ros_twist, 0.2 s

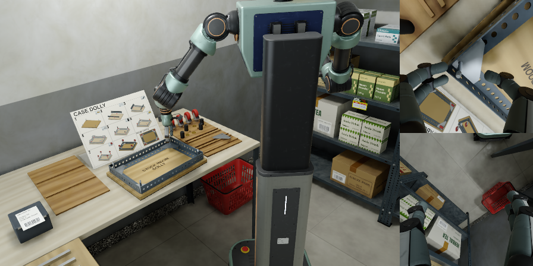R 514 -300 221, 0 0 -100, 0 100 0, 126, tips 0 -75 146, 12 74 147, -12 74 147. L 347 496 66, 0 0 -100, -100 2 0, 55, tips 0 36 135, 12 -36 135, -12 -36 136. Base. Camera -1214 288 895, 89 2 -46, 0 -100 -6

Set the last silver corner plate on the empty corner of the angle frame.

right_twist: {linear: {x: 0.000, y: 0.000, z: 0.000}, angular: {x: 0.00, y: 0.00, z: 0.00}}
right_gripper: {position: 0.126}
right_thumb: {thumb_x: 0.000, thumb_y: 0.000, thumb_z: 0.000}
right_index: {index_x: 0.000, index_y: 0.000, index_z: 0.000}
right_middle: {middle_x: 0.000, middle_y: 0.000, middle_z: 0.000}
left_twist: {linear: {x: -0.004, y: 0.000, z: 0.011}, angular: {x: 0.00, y: 0.00, z: 0.00}}
left_gripper: {position: 0.056}
left_thumb: {thumb_x: 0.000, thumb_y: 0.000, thumb_z: 0.000}
left_index: {index_x: 0.000, index_y: 0.000, index_z: 0.000}
left_middle: {middle_x: 0.000, middle_y: 0.000, middle_z: 0.000}
cmd_vel: {linear: {x: 0.000, y: 0.000}, angular: {z: 0.00}}
